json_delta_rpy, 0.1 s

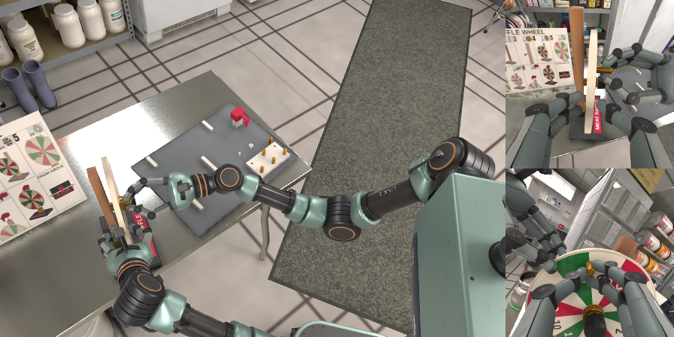R 750 -98 289, 84 54 6, 43 -73 53, 0, tips 0 -10 145, 12 11 147, -12 0 144. L 741 -31 273, 50 -71 -50, -82 -57 0, 20, tips 0 19 145, 12 -18 147, -12 -18 147. Base. Camera 438 333 1127, 6 -58 -81, -98 -20 8

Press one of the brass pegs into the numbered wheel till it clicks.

{"right": {"position": {"x": 2.8, "y": -4.6, "z": 2.6}, "rotation": {"roll": 3.1, "pitch": 2.1, "yaw": 0.1}}}
